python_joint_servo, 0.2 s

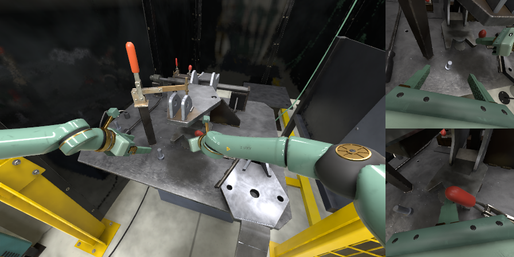R joints 92 -5 -115 67 -152 37 63, 620 149 88, 60 47 -64, 63 -78 1, 0. L joints 114 89 -124 132 -144 44 30, 470 328 162, 65 -24 -72, -35 -94 0, 91. Torso joints 271. Base. Head 17 41. Camera 174 26 564, 72 22 -66, 30 -95 0
right.servo_j([1.609, -0.079, -2.001, 1.164, -2.656, 0.653, 1.099])
right.gripper.move(0.000)
left.servo_j([1.995, 1.548, -2.160, 2.307, -2.506, 0.762, 0.532])
left.gripper.move(0.091)
torso.move(0.271)
base.move(0.000, 0.000, 0.000)
head.move(0.301, 0.719)

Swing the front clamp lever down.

right.servo_j([1.673, -0.045, -2.001, 1.242, -2.617, 0.779, 1.105])
left.servo_j([1.994, 1.546, -2.160, 2.307, -2.508, 0.764, 0.533])
head.move(0.299, 0.720)
